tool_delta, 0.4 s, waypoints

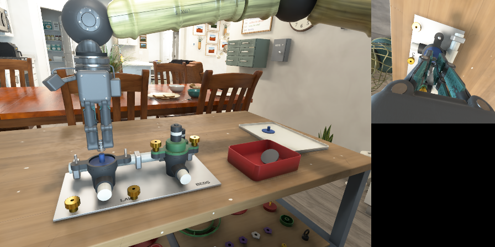R -180 179 422, 0 100 0, -36 0 93, 14. Camera 1105, 1 31 95, 100 -4 0

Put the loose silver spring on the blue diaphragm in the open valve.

R500500504500500500497
